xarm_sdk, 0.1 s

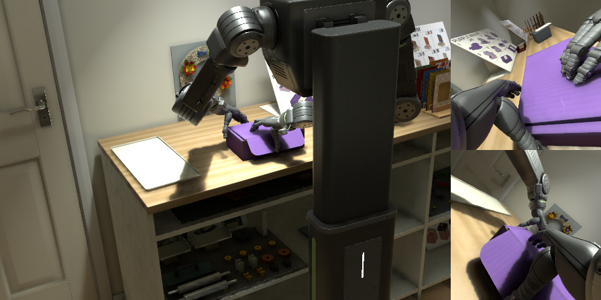R 391 18 901, 37 17 -91, 83 38 41, 81, tips 12 -18 98, 17 98 99, 4 98 101, -10 98 97, -24 95 81. L 529 63 895, -17 -14 -98, -44 90 -5, 81, tips 12 19 99, 17 -97 99, 3 -98 101, -11 -98 97, -24 -95 81. Base. Camera -1139 696 1597, 87 -30 -40, -36 -93 -7
right.set_servo_cartesian([390.8, 18.1, 901.1, 155.9, 0.0, 114.4])
right.set_gripper_position(850)
right.move_thumb(12.2, -18.4, 98.5)
right.move_index(17.3, 97.6, 99.4)
right.move_middle(3.6, 98.2, 100.7)
right.move_ring(-10.3, 98.0, 97.4)
right.move_little(-23.6, 94.9, 80.7)
left.set_servo_cartesian([528.6, 62.8, 895.4, -177.0, -12.2, -154.7])
left.set_gripper_position(850)
left.move_thumb(12.5, 18.8, 98.6)
left.move_index(17.5, -96.9, 99.4)
left.move_middle(3.4, -97.9, 100.7)
left.move_ring(-10.6, -98.2, 97.3)
left.move_little(-23.8, -94.9, 80.7)
base.move(0.0, 0.0, 0.0)

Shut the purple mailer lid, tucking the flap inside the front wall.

right.set_servo_cartesian([385.5, 16.6, 891.1, 148.7, 0.0, 114.9])
right.move_thumb(13.2, -18.4, 98.5)
right.move_index(17.4, 98.2, 98.9)
right.move_middle(3.4, 97.0, 101.0)
right.move_ring(-10.3, 97.5, 97.7)
right.move_little(-23.3, 95.6, 79.7)
left.set_servo_cartesian([528.6, 62.9, 895.5, -177.1, -12.2, -154.7])
left.set_gripper_position(846)
left.move_thumb(13.2, 18.9, 98.6)
left.move_middle(3.4, -97.9, 100.6)
left.move_ring(-10.5, -98.0, 98.0)
left.move_little(-23.8, -95.1, 80.9)
base.move(0.2, 0.2, 0.0)
